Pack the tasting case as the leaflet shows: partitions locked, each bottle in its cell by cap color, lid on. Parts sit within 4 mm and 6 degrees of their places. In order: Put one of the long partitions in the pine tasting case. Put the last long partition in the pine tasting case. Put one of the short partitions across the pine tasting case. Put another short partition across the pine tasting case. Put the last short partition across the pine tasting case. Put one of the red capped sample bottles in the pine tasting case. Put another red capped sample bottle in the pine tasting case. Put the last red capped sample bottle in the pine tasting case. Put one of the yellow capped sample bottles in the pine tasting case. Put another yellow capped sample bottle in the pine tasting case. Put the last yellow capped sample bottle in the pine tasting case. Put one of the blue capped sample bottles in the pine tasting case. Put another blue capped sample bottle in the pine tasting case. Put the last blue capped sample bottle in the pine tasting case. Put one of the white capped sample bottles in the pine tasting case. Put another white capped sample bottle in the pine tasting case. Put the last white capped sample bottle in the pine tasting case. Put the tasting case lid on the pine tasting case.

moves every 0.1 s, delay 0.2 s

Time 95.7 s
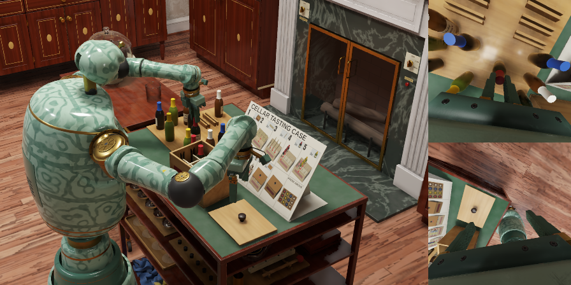C531 R518759615499600500467500406110e481714553 L479790782509599509562502422018e402731789

L500476500
L499461500
L499451499
L499445499
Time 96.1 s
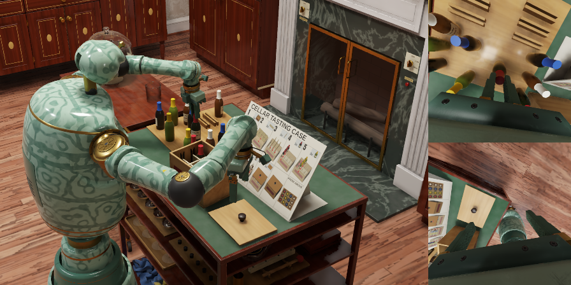C531 R518759615499600500467500406110e481714553 L479781782509599509562502422018e402727789

L499444496
L499448486
L499455473
L497469459
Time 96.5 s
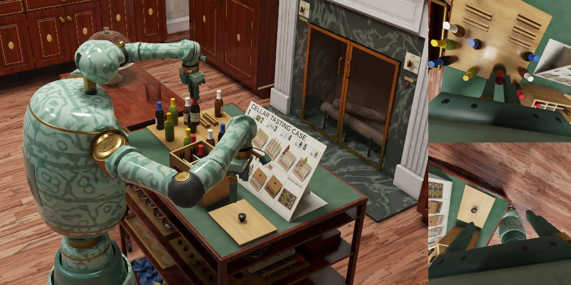C531 R518759615499600500467500406110e481714553 L479759780509599510562502422018e403715788

L496482449
L496491445
L497493444
L496494444499500500500
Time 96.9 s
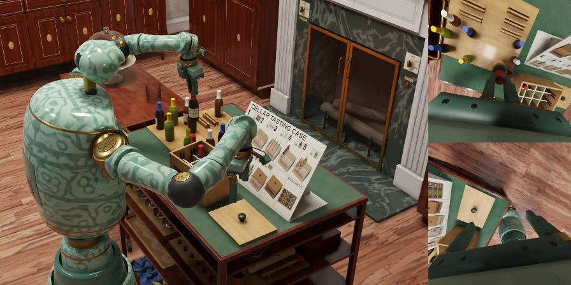C531 R518759615499600500467500406110e481714553 L478750761510599510562502422018e407707785

L496494444
L496494444
L496494445e523488479
L496496450e522491479
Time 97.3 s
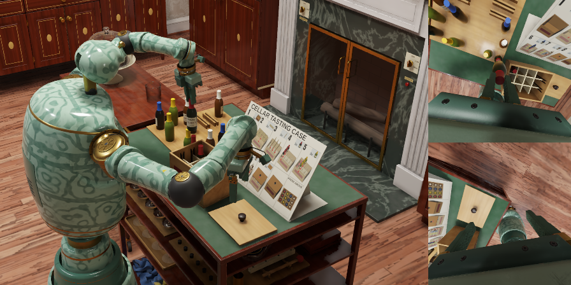C531 R518759615499600500467500406110e481714553 L477748737510599509563501422018e415700778

L497499459e518490480
L497507473e511497489
L498513486
L499512495
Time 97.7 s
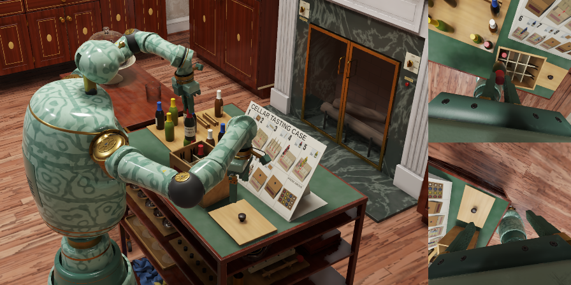C531 R518759615499600500467500406110e481714553 L476749720510599509563501422018e423697770

L500508499
L500504500
hold
hold
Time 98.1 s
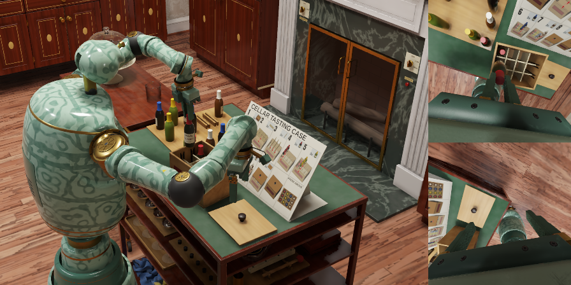C531 R518759615499600500467500406110e481714553 L476753719510599509562501422018e424699770

L499499500
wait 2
L501504499
L502509498501500500500
L501512498
L500514499
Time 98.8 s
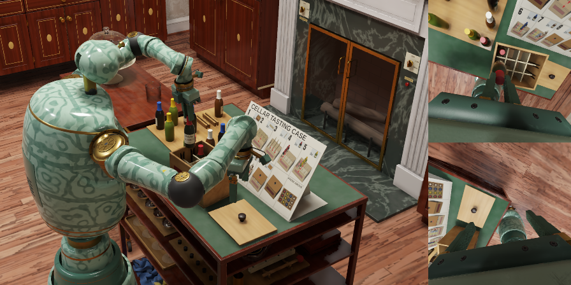C531 R518759615499600500467500406110e481714553 L476754718510599509562501422018e425701770

L499518500
L499522501
L499522500
L499518500
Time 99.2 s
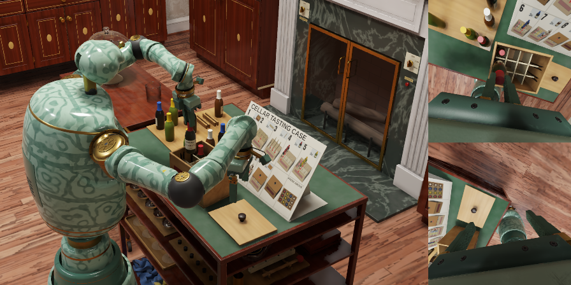C531 R518759615499600500467500406110e481714553 L476761718510599510562501422018e426705771

L499515500e503512500
L499514500e502512501
L500518500e502516502
L500525500
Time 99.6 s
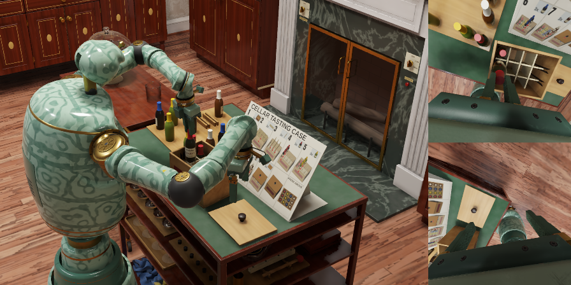C531 R518759615499600500467500406110e481714553 L476770718510599510562501422018e427711771

L499530500
L499531499
L499527499
L499522500
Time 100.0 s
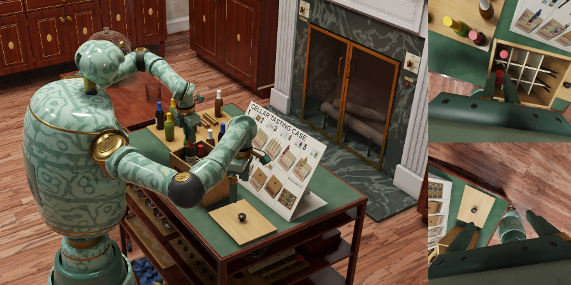C531 R518759615499600500467500406110e481714553 L476781718510599509562501422018e428719772

L499515500
L499510500
hold
hold
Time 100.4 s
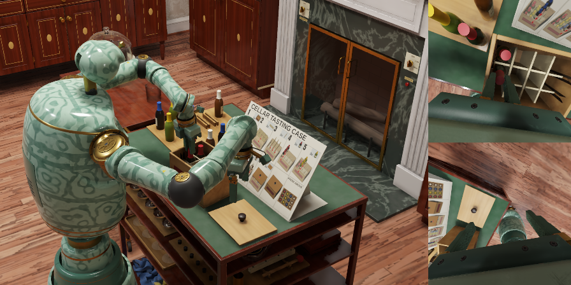C531 R518759615499600500467500406110e481714553 L476790718510599509562501421018e429724771

hold
L500499500
hold
hold
hold
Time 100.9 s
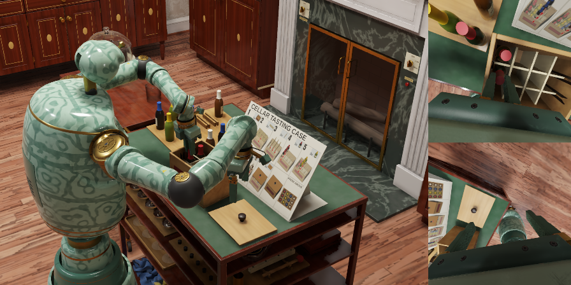C531 R518759615499600500467500406110e481715553 L476790718510599509562501421018e429724771

L499500500500500500510
L499500500500500500504
L499499500
L499492500
L499482500
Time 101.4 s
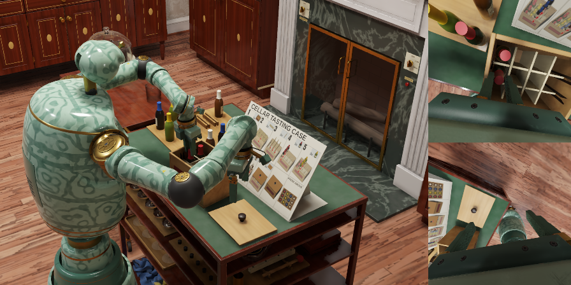C531 R518759615499600500467500406110e481714553 L476790718510599509562501421022e429724771

L500468500
L499458501500500500514
L500461513
L502473529
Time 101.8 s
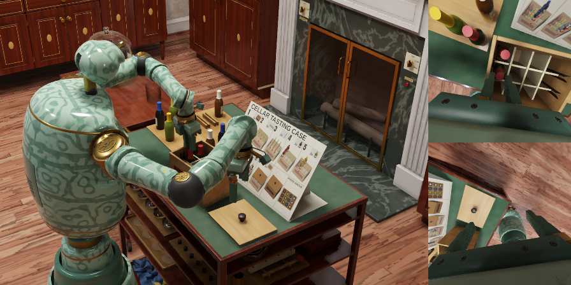C531 R518759615499600500467500406110e481714553 L476781718510599509562501422027e428716772

L503489543
L504501549
L503510546500500500500
L503513538e482518515
